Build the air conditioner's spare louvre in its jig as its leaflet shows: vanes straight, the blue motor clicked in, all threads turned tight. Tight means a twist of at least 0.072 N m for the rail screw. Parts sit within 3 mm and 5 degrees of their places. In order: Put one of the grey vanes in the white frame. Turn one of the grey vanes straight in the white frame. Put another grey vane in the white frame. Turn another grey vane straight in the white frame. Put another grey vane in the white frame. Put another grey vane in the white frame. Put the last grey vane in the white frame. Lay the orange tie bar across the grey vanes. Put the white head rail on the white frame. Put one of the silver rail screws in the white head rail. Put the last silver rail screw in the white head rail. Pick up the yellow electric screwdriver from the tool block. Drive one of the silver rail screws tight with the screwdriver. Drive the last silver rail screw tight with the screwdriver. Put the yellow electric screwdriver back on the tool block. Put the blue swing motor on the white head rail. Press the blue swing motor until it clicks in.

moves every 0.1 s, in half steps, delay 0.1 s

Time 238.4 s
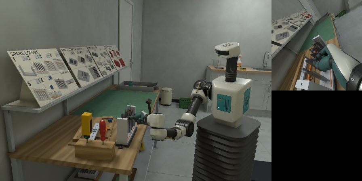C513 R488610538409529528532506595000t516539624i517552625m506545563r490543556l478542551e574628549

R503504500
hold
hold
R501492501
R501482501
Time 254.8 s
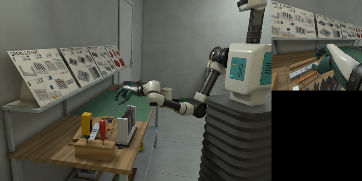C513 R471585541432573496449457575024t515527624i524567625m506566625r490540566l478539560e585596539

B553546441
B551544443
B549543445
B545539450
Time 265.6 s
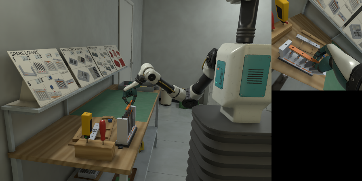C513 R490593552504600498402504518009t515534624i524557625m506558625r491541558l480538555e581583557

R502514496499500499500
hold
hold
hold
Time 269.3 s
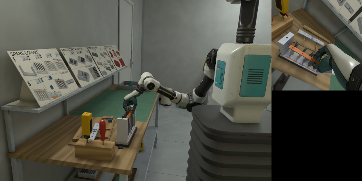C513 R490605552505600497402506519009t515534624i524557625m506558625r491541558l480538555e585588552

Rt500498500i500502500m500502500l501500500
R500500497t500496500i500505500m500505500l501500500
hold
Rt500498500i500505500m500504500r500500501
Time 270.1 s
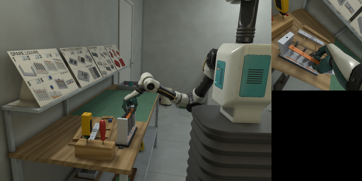C513 R490606552505600497402506519020t515529624i524564625m506564625r491540561l479538557e585588552

Rr500500502
hold
Rr499500502l500501501
R501494499t500493500i500507500m500507500
R501476499t500486500i500514500m500514500
R499456499i500513500r500501501
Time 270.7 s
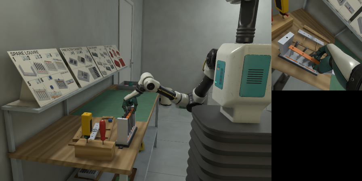C513 R490605552505600497402506519027t515526624i524568625m506568625r490540565l479539559e585587552

R484434498499498501500
R466426499
R432444501499494501500r500500501
R401472500499490501500
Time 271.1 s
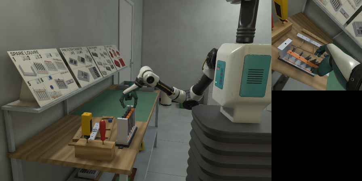C513 R487594553505600496402505519048t515516624i524578625m506578625r490540566l479539559e578585554

R388504499500488503500
R390526497501488501500
R398548495503490503500
R405562493504490504500
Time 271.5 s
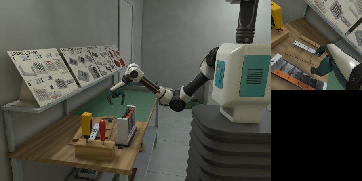C513 R464595553505600495401505510048t515515624i524578625m506579625r490540566l479539559e553582538

R414572494503492506500
R421572492504492504500
R431566491504492504500
R441560490506492506500
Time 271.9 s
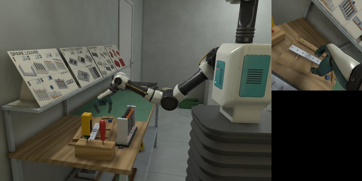C513 R448607552503600497400503505048t515515624i524578625m506579625r490540566l479539559e544578531

R455548493
R468538492504496504500
R478524494
R487514495
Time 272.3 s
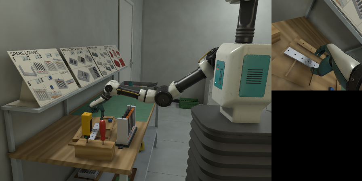C513 R437618551501600499400501500048t515515624i524578625m506579625r490540566l479539559e536572526

R496506498
hold
hold
hold
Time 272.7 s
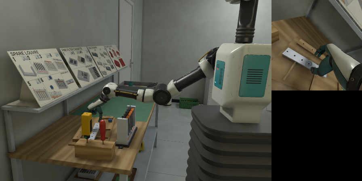C513 R435620550501600499400501500048t515515624i524578625m506579625r490540566l479539559e534570525

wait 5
R504494499
hold
hold
hold
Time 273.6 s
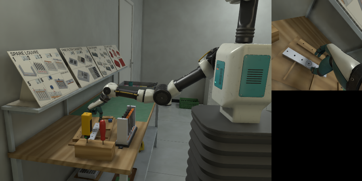C513 R435620551500600500400500500048t515515624i524578625m506579625r490540566l479539559e534570525

R504520499
R504542499500500503500
R504554499
R503550497
R503540497
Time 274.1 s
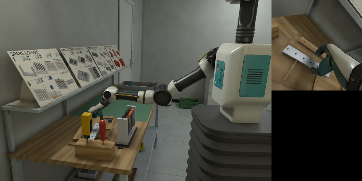C513 R436628551500600499400500500048t515515624i524578625m506579625r490540566l479539559e534570525

R503532497
R503520497
R502512496
R503506497
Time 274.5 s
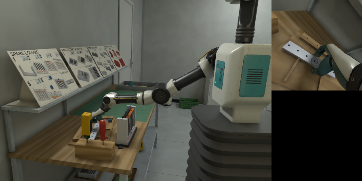C513 R436636551499600499400499500048t515515624i524578625m506579625r490540566l479539559e532567524

hold
hold
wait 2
Rt500505500i500495500m500496500
R503494497500498500500
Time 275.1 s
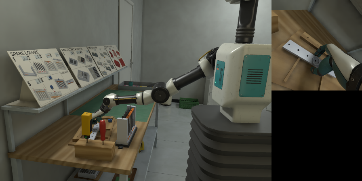C513 R436637551499600499400499500048t515515624i524578625m506578625r490540566l479539559e532567524

Rt500505500i500495500m500496500
Rt500504500i500495500m500496500
Rt500504500i500495500m500496500
Ri500495500m500496500
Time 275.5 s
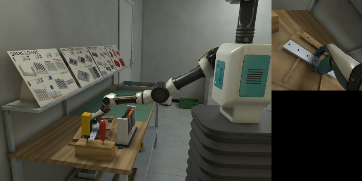C513 R435636551499600499400499499035t515521624i524571625m506572625r490540566l479539559e531566524

Rt500504500i500499500m500496501
Rt500499500m500496501
Rt500501500i500498500m500501500
Rt501509498i499494499m500497498r500500499l500500499
Rt501518496i499491498m500494497r500500497l500500497
Rt502523494i499489497m500491497l501500497
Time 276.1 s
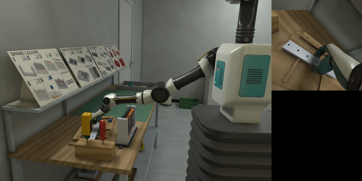C513 R435636551499600499400499499032t515522624i524569626m506570625r490540566l479539559e531566524

Rr500500497
Ri499488497m499490497r500500497l501501498
Ri498488497l501500498
Rr500500497l500500498
Rr500500497l500500498
hold
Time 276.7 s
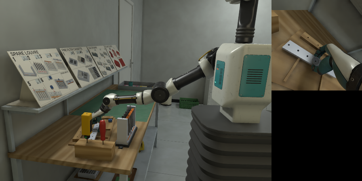C513 R435636551499600499400499499031t515523624i524569625m506569625r490540561l479540555e531566524

Rm500491497l501499502
hold
hold
Rl501499502
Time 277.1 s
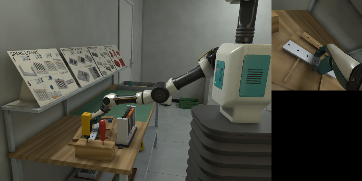C513 R435636551499600499400499499031t515523624i523569625m506569625r490540559l480538557e531566524

hold
Rl502499502
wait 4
R503480497
R506462497
R516442499500502500500
R530432499500504500500
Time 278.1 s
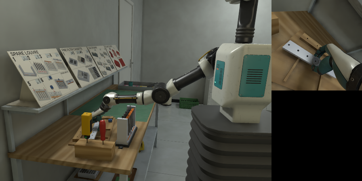C513 R436632551499600499400499499031t515523624i523569625m506569625r490540559l480537557e535571525

R544422500499506499500
R557418499499506499500
R567416497499508499500
R571416496499508499500
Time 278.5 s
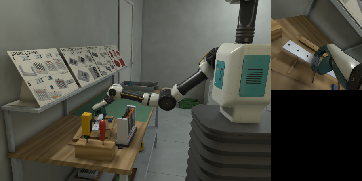C513 R445617551499600499400499503031t515523624i523569625m506569625r490540559l480537557e546581529

R574416496499508499500
R575416495499508499500
R577418493499508499500
R579420493499508499500
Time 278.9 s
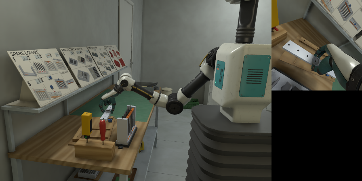C513 R460601550499600499400499509031t515523624i523569625m506569625r490540559l480537557e556586535

R581426492500510500500
R582434491500510500500
R578442492501508499500
R570452492501506499500
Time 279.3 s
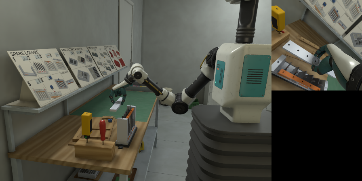C513 R476587549498600499401498516031t515523624i523569625m506569625r490540559l480537557e565587543

R553468491500504497500
R533492494500504497500
R516506496
R503510497
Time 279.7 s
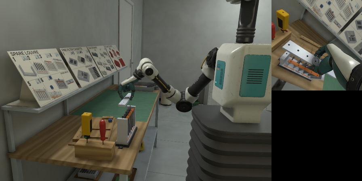C513 R485583548499600500402499519031t515523624i523569625m506569625r490540559l480537557e570586547

R500506497
hold
hold
R500496497
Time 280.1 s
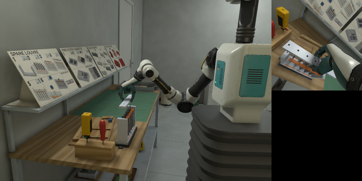C513 R485585548499600500402500519031t515523624i523569625m506569625r490540559l480537557e571587547

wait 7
R500498497
hold
hold
hold
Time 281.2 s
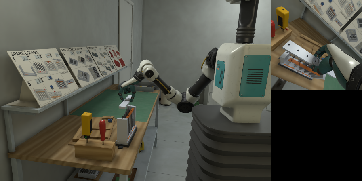C513 R485585548499600500402500519031t515523624i523569625m506569625r490540559l480537557e571587547

R500514497
R501532499499498501500
R501542499
R503538500
R501532499
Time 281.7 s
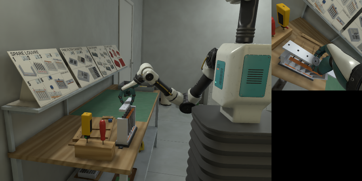C513 R485591548499600499402499518031t515523624i523569625m506569625r490540559l480537557e575588547

R500522497
R500512497
hold
hold
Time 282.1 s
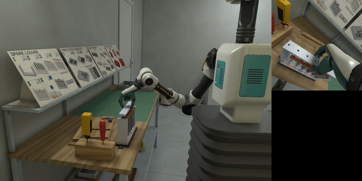C513 R485596548499600499402499518031t515523624i523569625m506569625r490540559l480537557e578590546

R500498497
R500500497
R500502497
R502502496
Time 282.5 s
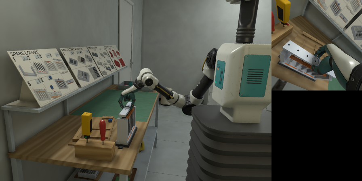C513 R485597548499600499402499518031t515523624i523569625m506569625r490540559l480537557e578590545

R502504496
hold
hold
hold
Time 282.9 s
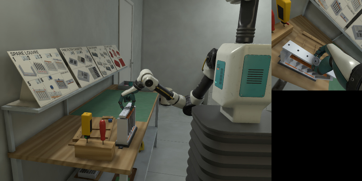C513 R485598548499600499402499518031t515523624i523569625m506569625r490540559l480537557e578591545

R501500499
R501504499
R500506497
R500506497
hold
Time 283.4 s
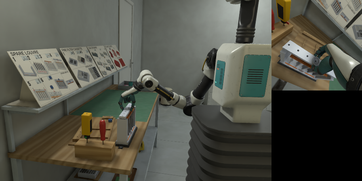C513 R485600548499600499402499518031t515523624i523569625m506569625r490540559l480537557e579591545

R501500499
hold
hold
R500496497
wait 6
R500498497
hold
R500500497
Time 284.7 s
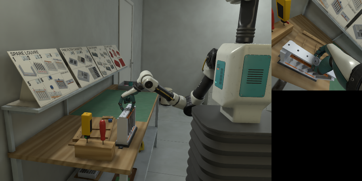C513 R485600548499600499402499518031t515523624i523569625m506569625r490540559l480537557e579591544

hold
R500500497
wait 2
R501502499t501511498i499494499m500495499l500499501
Rt500499500i500499500m500499500l500500501
Rt500498500i500502500m500502500l500501500
Rt500496500i500504500m500504500l500501500
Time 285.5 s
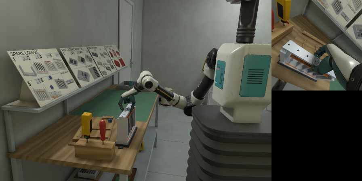C513 R485601548498600499402499518033t515522624i523569626m506569625r490540559l480537558e580591544

Rt500494500i500508500m500507500r500500502
Ri500507500m500507500r500500503l500501501
Rt500497500i500504500m500504500r500500504
Rr500500504
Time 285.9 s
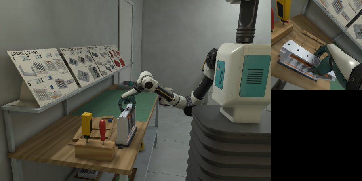C513 R485601548499600499402499518046t515516624i524577626m506577625r490540561l479538558e580591544

Rr500501503l500501501
R500496497r500500502
Rr500500502
hold
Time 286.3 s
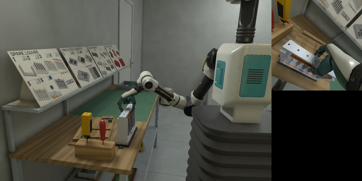C513 R485601548499600499402499518046t515516624i524577626m506577625r491540566l479539559e580591544

hold
R500486497
R502472496
R500450497
R500436497
R500424497
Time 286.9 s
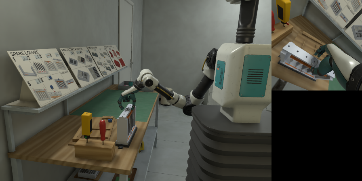C513 R485597548499600499402499519046t515516624i524577626m506577625r491540566l479539559e578590546

R500430497
R500452497
hold
hold
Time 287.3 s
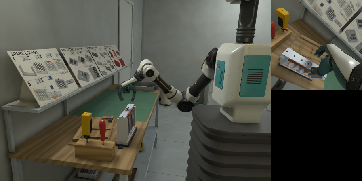C513 R485584548499600499402499519046t515516624i524577626m506577625r491540566l479539559e571586549

hold
Ri500501500m500499500
Rt500494501i498508501m499490497
Rt500484501i495519501m499475480
Rt501476499i495523499m500468460
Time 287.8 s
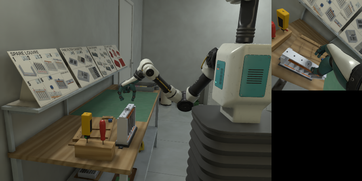C513 R485584548499600499402499518049t515513625i523582626m506571623r491540566l479539559e571586549

Rt501478498i494520497m500479460
Rm501491473
Rt500494499m501499488
Rm501499494
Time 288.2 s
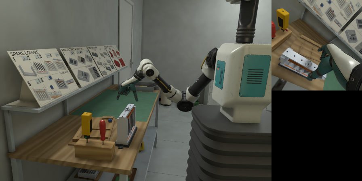C513 R485584548499600499402499518072t515488623i516606624m506544578r491540566l479539559e571586549

Rm500500496
B499499501
B498497504
R501496499 B495493508
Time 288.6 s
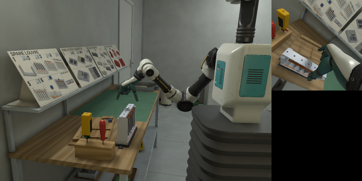C513 R485584548499600499402499518072t515488623i516606624m506544575r491540566l479539559e571586549

R503496500 B492489513
B489485518
B486481522
B483477526
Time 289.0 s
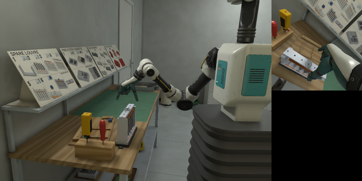C513 R485584548499600499401499514072t515488623i516606624m506544575r491540566l479539559e572585553

B481474529
B480471532
B479469536
B477466539
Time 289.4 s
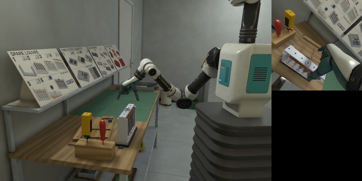C513 R486584549499600499400499505072t515488623i516606624m506544575r491540566l479539559e572586561

B475465540
B474463542
B474462544
B474461544
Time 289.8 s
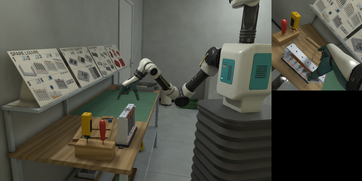C513 R487584550499600499400499492072t515488623i516606624m506544575r491540566l479539559e569586574

B473461544
B473461544
B474462544
B475463542
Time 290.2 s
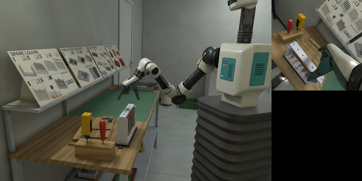C513 R487584551499600498402499479072t515488623i516606624m506544575r491540566l479539559e566586586

B475465540
B476467538
B478469536
B480471533
